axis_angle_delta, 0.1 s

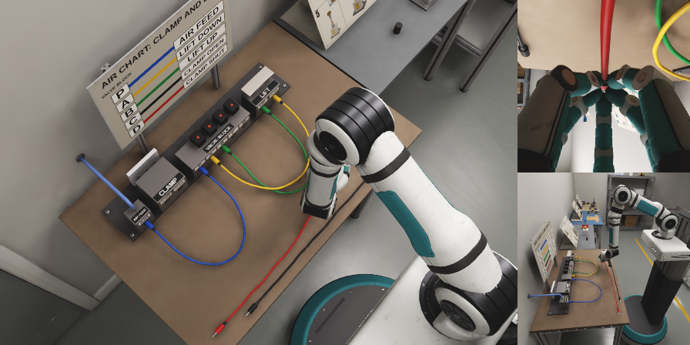R 470 -199 932, 27 -68 -68, 75 -29 59, 8, tips 0 -13 146, 16 -2 146, 6 8 145, -8 10 145, -9 -3 145. Base. Camera 240 367 2264, 25 -28 -93, -75 -66 0

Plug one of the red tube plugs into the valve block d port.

position: 2.4 0.8 0.5; rotation: 0.02 -0.01 1.00 9.5; gripper: 0.0; thumb: 0.0 0.3 -0.2; index: -0.6 -0.2 -0.3; middle: -0.1 -0.1 -0.1; ring: 0.2 -0.3 -0.2; little: 0.3 0.1 -0.2
base: 0.0 0.0 0.0
